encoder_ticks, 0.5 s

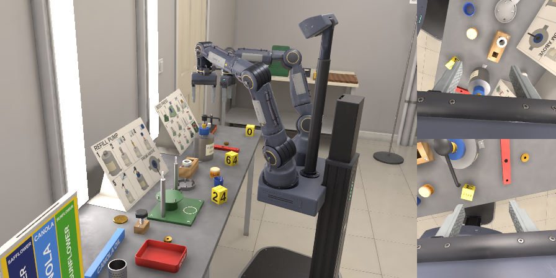R joints -18 25 9 72 -22 93 20, 475 -123 1108, -1 0 -100, 12 -99 0, 70. L joints -20 17 3 68 -20 102 -40, 445 181 1170, 0 0 -100, 86 51 0, 75. Torso joints 465. Base. Camera -444 1761 1667, 45 -82 -35, -87 -49 3
1849,2336,2156,2863,1801,3106,2279,70,1825,2245,2077,2824,1821,3206,1595,75,465,0,0,2048

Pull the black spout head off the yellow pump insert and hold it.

1813,2546,2160,2706,1770,3061,2247,62,1920,2175,2152,3029,1811,3072,935,75,465,0,0,2048
